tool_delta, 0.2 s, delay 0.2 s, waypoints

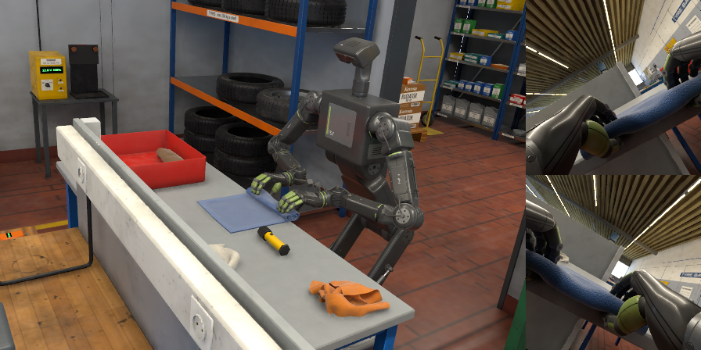R 55 803 1880, -56 62 -55, -54 -78 -33, 29, tips 15 26 124, 21 69 125, 4 71 125, -13 68 122, -28 70 109. L 138 802 1753, -74 63 -25, 54 77 34, 23, tips 15 -27 125, 21 -64 126, 4 -65 126, -12 -65 122, -28 -67 109. Base. Camera 1670, 3 36 93, 100 -8 0

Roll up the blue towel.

R501498500502500501494t500504500i500497500m500497500r500497500l501497500 L501502500498500500480t500494500i500506499m500506499r500506500l500505500 B501500500
